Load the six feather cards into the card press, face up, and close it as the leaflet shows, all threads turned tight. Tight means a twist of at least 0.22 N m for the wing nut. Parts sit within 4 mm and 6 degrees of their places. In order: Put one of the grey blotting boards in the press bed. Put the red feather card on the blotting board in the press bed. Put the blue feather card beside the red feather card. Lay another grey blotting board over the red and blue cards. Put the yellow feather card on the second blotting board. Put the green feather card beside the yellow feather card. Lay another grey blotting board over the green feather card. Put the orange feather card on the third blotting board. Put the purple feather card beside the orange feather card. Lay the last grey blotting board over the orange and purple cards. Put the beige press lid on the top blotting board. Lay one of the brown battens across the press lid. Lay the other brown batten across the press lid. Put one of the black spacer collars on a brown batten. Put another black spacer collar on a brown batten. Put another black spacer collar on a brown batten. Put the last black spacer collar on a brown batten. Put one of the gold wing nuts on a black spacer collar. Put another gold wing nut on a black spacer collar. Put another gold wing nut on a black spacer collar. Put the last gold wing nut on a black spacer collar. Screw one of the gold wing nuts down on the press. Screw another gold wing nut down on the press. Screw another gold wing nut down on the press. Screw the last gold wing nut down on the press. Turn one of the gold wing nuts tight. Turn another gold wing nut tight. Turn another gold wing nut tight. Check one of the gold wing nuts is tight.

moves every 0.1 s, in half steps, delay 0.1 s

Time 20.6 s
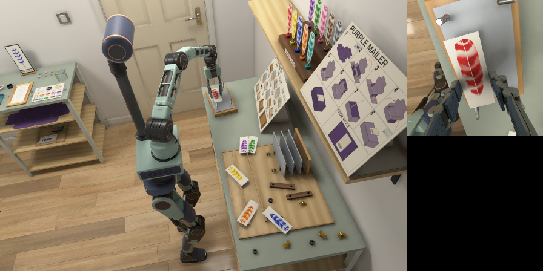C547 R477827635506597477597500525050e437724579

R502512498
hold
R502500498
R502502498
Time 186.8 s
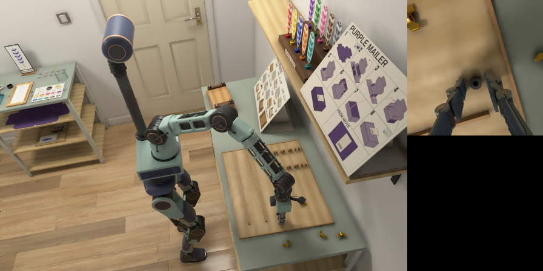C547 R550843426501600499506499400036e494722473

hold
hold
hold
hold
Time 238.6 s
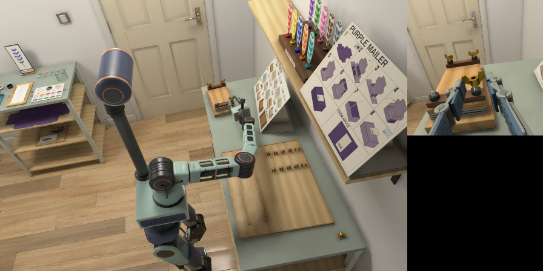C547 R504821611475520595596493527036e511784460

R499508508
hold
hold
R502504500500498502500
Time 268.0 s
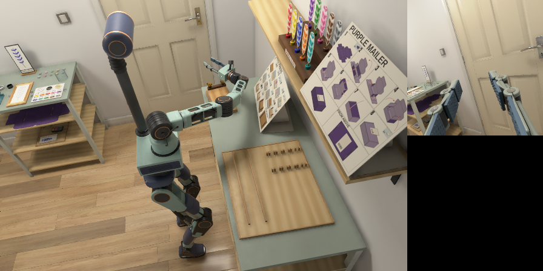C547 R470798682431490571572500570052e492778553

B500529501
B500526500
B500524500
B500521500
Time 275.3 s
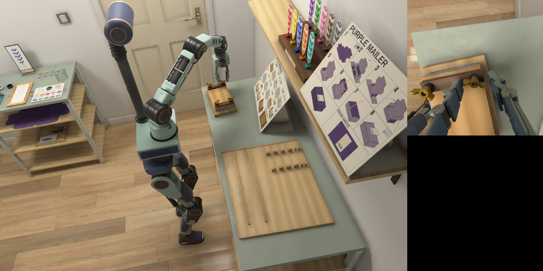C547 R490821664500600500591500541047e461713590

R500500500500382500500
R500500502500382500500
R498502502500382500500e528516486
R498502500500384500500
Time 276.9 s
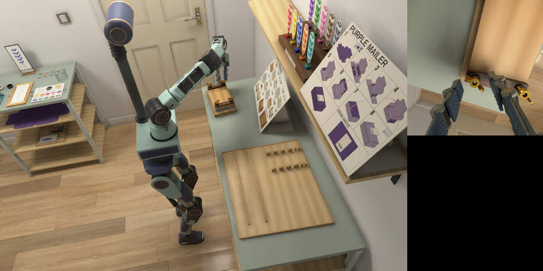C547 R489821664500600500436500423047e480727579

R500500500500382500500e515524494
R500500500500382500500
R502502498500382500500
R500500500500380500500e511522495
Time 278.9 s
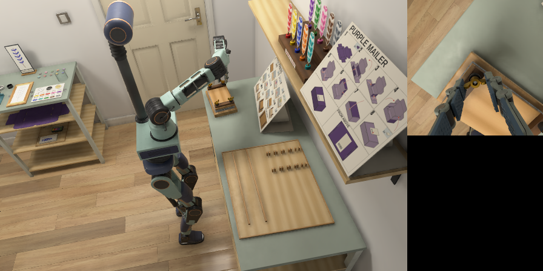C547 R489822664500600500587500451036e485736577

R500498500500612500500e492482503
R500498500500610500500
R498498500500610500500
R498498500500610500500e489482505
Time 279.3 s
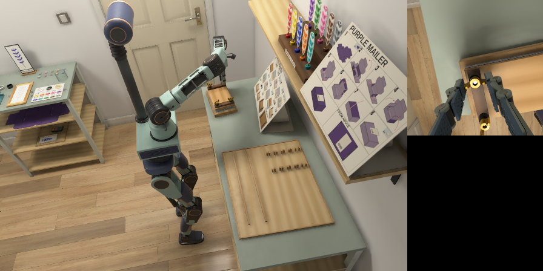C547 R489822664500600501521500402036e483732578

R498498500500610500500
R498498500500610500500
R498498500500610500500
R498498500500612500500e487482506
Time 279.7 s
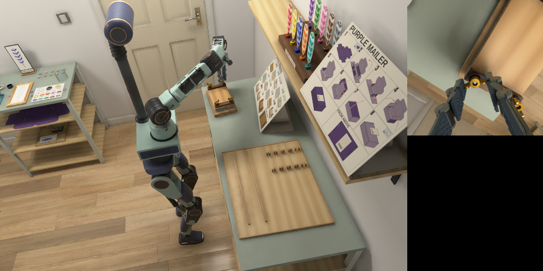C547 R489822664501600501441501419036e480727579

R498498502500610500500
R498498502500612500500
R498498502500610500500
R498498502500612500500e483484508
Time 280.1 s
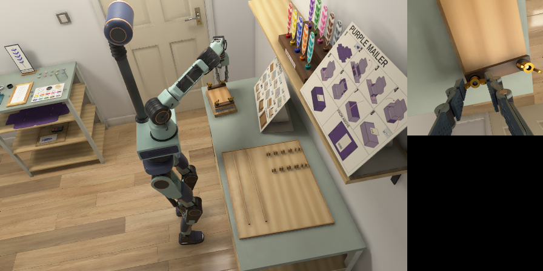C547 R489822664501600500401501490036e477723581

R498498502500612500500
R498498502500614500500
R498498502500610500500
R498498502500612500500e480484509
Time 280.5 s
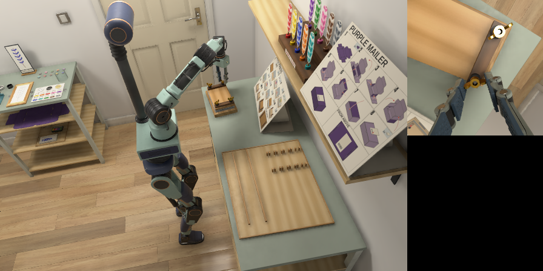C547 R489822664501600500427500568036e472720584

R498498502500610500500
R498498502500612500500
R498498502500612500500
R498498502500610498500e478488511
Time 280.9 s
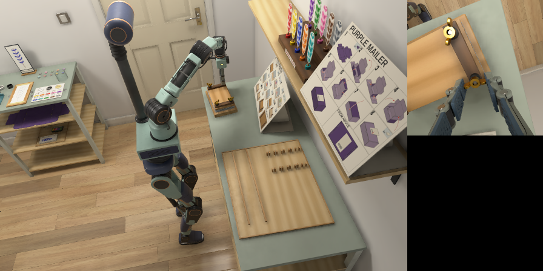C547 R489822664500600500502500600036e468716586

R500498502500610498500
R500498502500612500500
R500498502502612500500
R500500502500612500500
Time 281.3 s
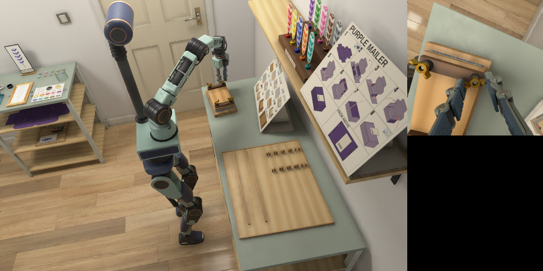C547 R489822664501600500576500565036e463714589

R500500502500610500500
R500500500500604500500
R500500500500564500500e476492513
R500498502500522500510
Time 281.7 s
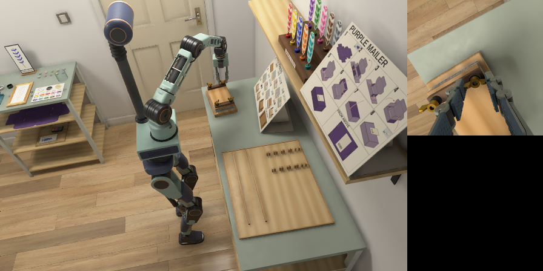C547 R489822664500600500599500489036e457712592

hold
hold
R500502498
hold
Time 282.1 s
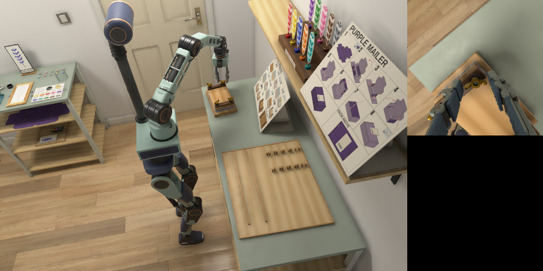C547 R489821664500600501598500479047e455711593

hold
hold
R500500500500452500500
R500500500500402500500
R502500500500384500500
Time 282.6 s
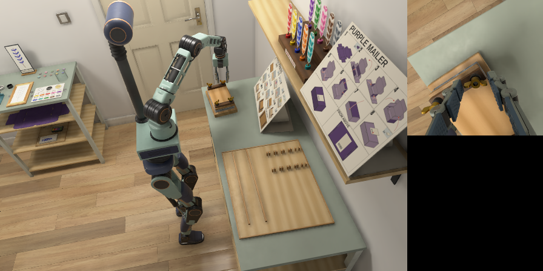C547 R489821664500600500600500504047e456711593

R500500500500382500500
R500500500500380500500e529510482
R500500500500384500500
R500502500500382500500
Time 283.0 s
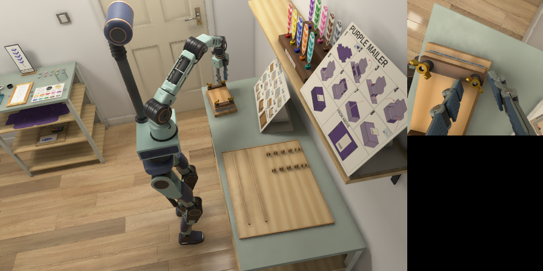C547 R489822664501600500559500581047e461713590

R500500502500384500500
R498500500500382500500e529514484
R500500500500380500500
R500500500500380500500
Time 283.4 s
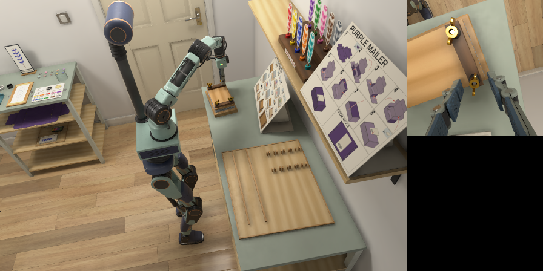C547 R489822664501600500473500596047e467716587

R498500500500384500500
R498500500500384500500e526520486
R500500500500384500500
R500502500500382500500
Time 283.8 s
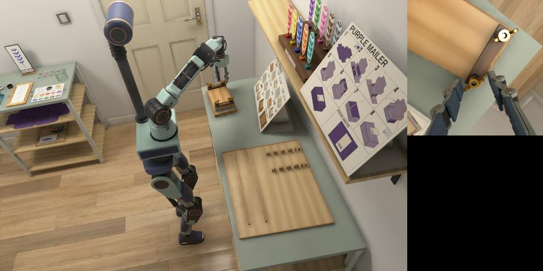C547 R489822664501600501408500540047e472719583

R498500498500382500500
R500500498500380500500
R500500500500382500500e522524491
R500500500498384500500
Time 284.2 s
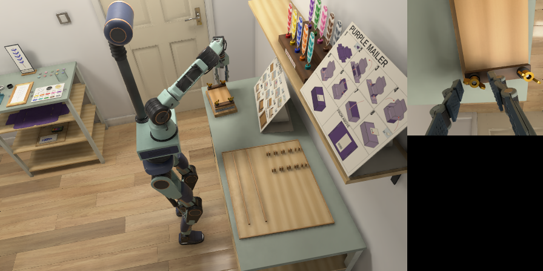C547 R489822664501600501412501453047e477723581

R500500500500384500500
R500500498500382500500e518524490
R502500498500382500500
R502502500500380500500
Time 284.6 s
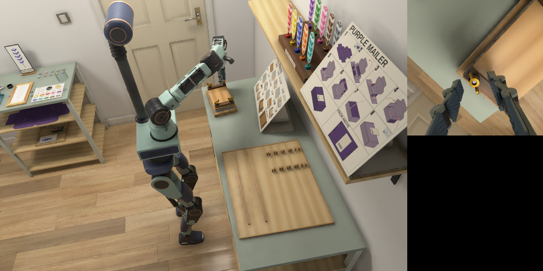C547 R489822663500600500481500402047e481728579

R500500500500382498500
R500500500500382500500e513522494
R500500500500384500500
R502502500500384500500
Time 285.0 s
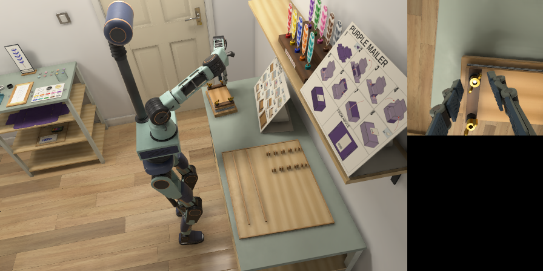C547 R489822664500600500565500424047e483733578

R500500500500390500500e508520497
R500500500500430500500
R502500500500478500500
R500500502500496500500
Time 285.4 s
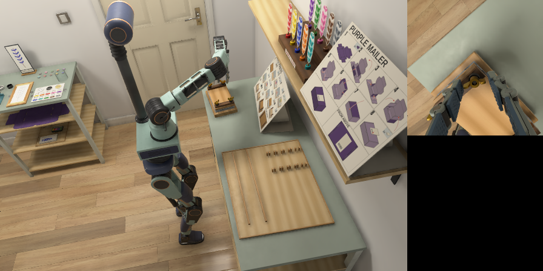C547 R490822663500600500598500478047e485736577

hold
hold
R500500500500500500480
hold
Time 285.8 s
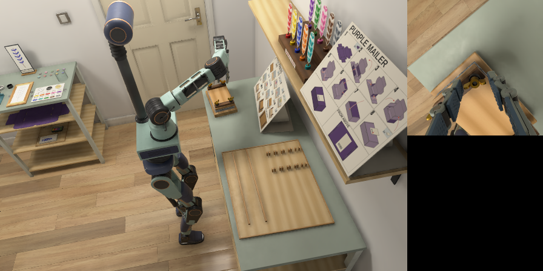C547 R489822664500600500598500478047e485736577

hold
hold
hold
hold
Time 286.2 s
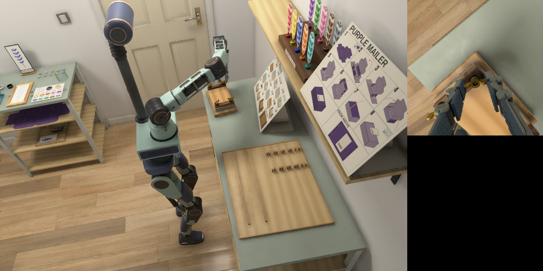C547 R489822664500600500598500479036e485736577

R500500500500508500500
R500500498500548498500
R498502498500588498500
R498502498500606500500e494484501
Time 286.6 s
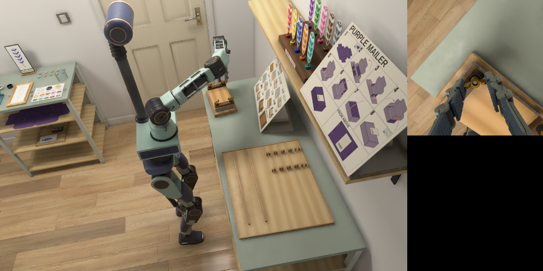C547 R489822664500600501590500456036e485735577

R498502498500612500500
R498502498500612500500
R498502500500612500500e489484505
R496502499500610502500
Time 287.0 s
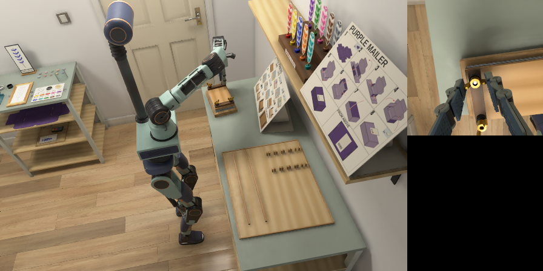C547 R489822664501600501528500404036e483731578

R496502499500612502500
R496502499500610500500e490484503
R496502499500612500500
R496502499502612500500
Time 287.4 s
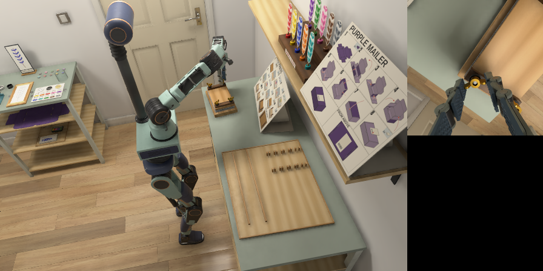C547 R489822664501600500447501415036e480728579

R496502501502608500500
R496502501500608502500
R496502501500612502500e482484510
R496502501500612500500
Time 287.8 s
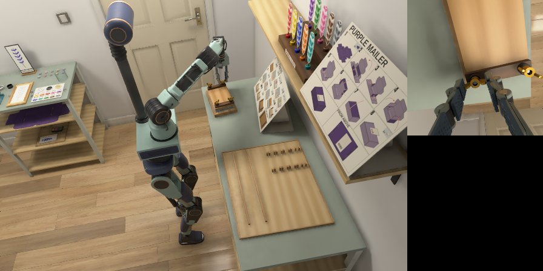C547 R489822664501600501402501482036e476723581

R496502501500610500500
R496502501502612500500
R498502502502610500500e482486510
R498502502500608502500
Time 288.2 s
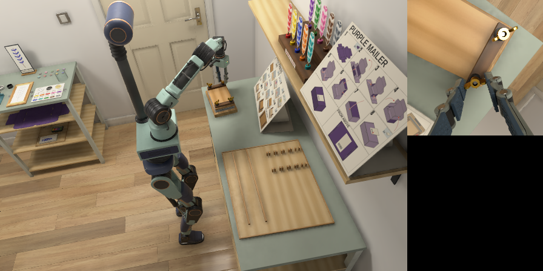C547 R489822664502600501421501562036e472719584

R498502502500610502500
R498502502502610500500
R498502502502610500500e480486511
R498502502502610500500
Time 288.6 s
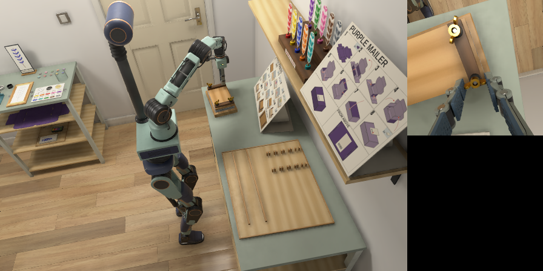C547 R489822664501600500493500600036e467716586

R500502502502610500500
R500502502500612500500
R500502500500612500500e478490511
R500502500500608500500
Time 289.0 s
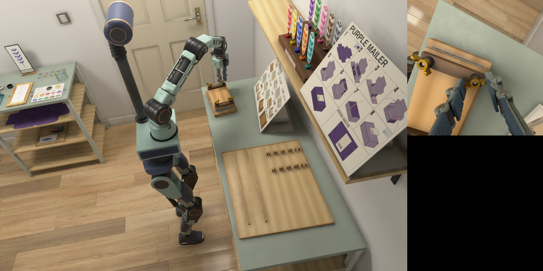C547 R489822664501600500570499571036e462713590

R498502500500608500500
R498502500500612500500
R498502500500602500500
R498502500500562500500
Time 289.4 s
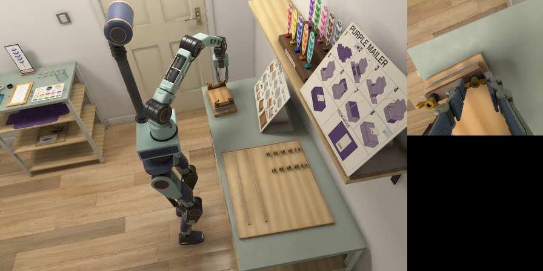C547 R489822664501600501600499497036e457711592

R498500500500520500510
hold
R500500500
hold
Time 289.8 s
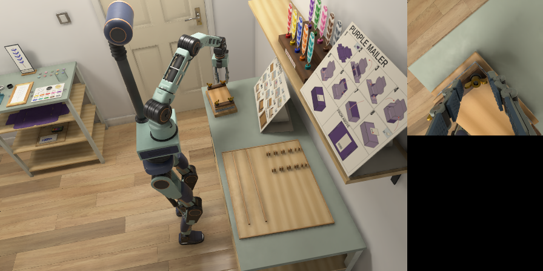C547 R489822664501600501598500479047e454711594

hold
hold
R500500500500450500500
R500500500500402500500
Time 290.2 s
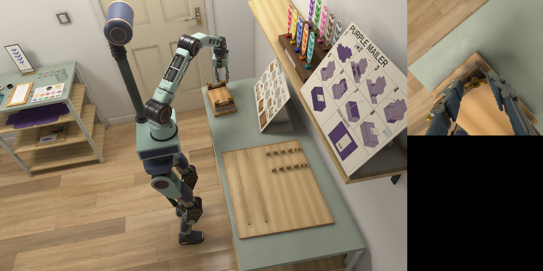C547 R489822664501600501599500484047e454711594

R502500500500386500500
R502500500500380500500
R500500500500382498500
R498500502500384498500e529512484
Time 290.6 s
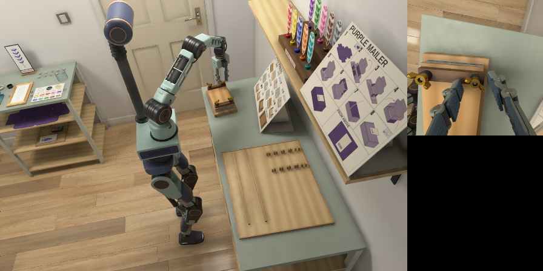C547 R489822664501600501575499566047e459712591

R498500502498382500500
R502500500498382500500
R500500500500384500500
R498502500500382500500
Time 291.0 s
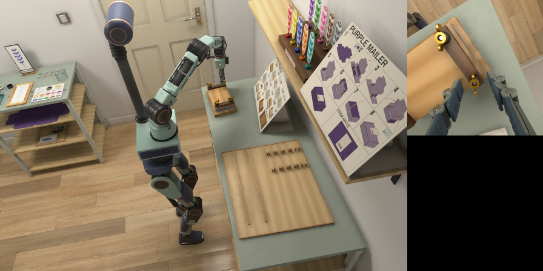C547 R489822664501600500496500600047e465715588

R498502500500380500500
R500500500498384500500e528520486
R500500498498382500500
R500500500500380500500
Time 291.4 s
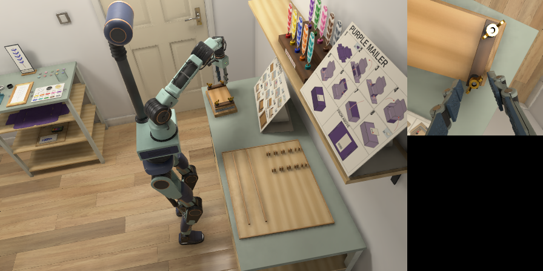C547 R489822664501600501420501560047e470718585

R498500500500380500500
R500500500500382500500
R500502498498384500500e524524489
R500502498498382500500
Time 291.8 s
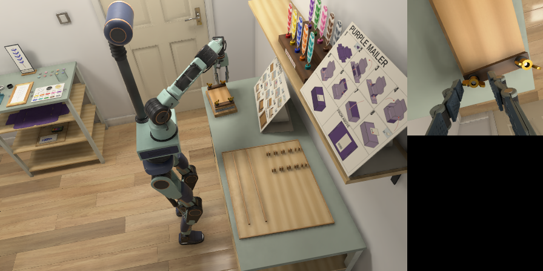C547 R489822664501600501403501474047e475721582

R500500500500382500500
R500498500500382500500
R500500498500382500500e518524490
R502500500500384500500
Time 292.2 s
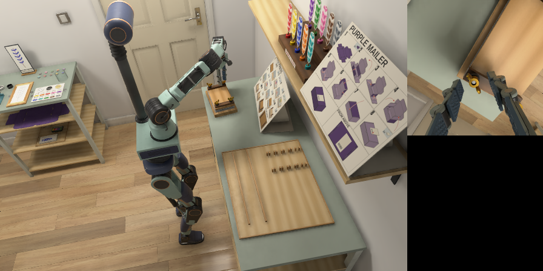C547 R489822664501600501461501408047e479726580

R500502500500384500500
R500500500500380498500e515522494
R500500500500380498500
R502500500500382500500
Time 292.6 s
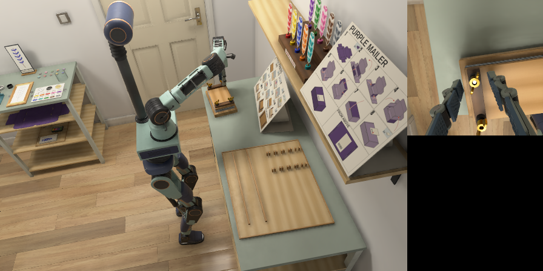C547 R489822663501600501546500411047e483731578

R502500500498380500500
R502500500500392500500e511522495
R500500500500432500500
R500502500500476500500
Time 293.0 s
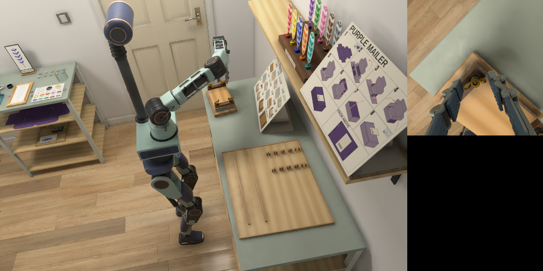C547 R489822663500600501596500474047e485735577

hold
hold
R500500500500502500480
hold
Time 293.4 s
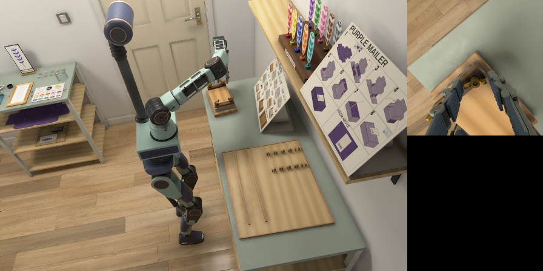C547 R489822664500600500598500479046e485736577

hold
hold
R500500500500508500500
R500500500500548500500
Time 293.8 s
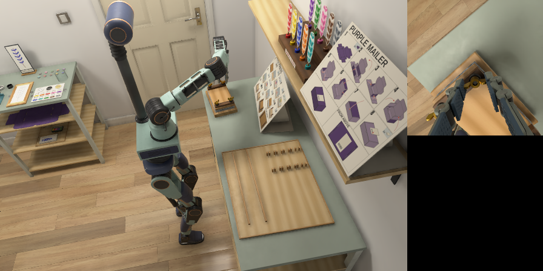C547 R489822664500600500597500477036e485736577

R498498500500594500500
R498498500500614500500e491482505
R498498500500616500500
R498498500500618500500
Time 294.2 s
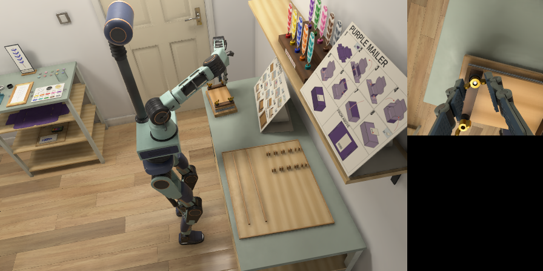C547 R489822664501600500561500421036e484733578

R498498500500618500500e489482506
R498498500500618500500
R498498500500618500500
R496498499500620500500
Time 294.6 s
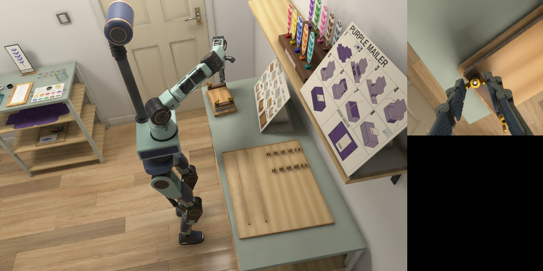C547 R489822664501600500477500403036e481729579

R496500499500618500500e485480506
R496500499502616500500
R496500501502618500500
R496500501500618500500e480482511
